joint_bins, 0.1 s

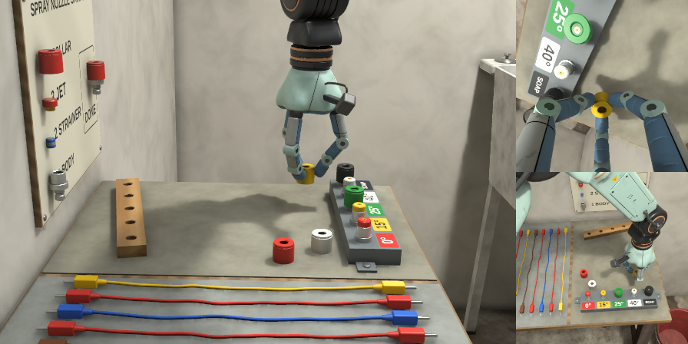R joints 43 35 103 10 36 -61, 350 -342 61, 0 0 -100, 98 18 0, 22, tips 0 -19 146, 16 9 147, -18 10 146. Torso joints 272. Camera 229 575 373, 19 -92 -33, -98 -21 2

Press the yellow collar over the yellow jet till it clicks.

127 117 144 130 123 122 13 128 128 128 128 128 128 128 128 128 128
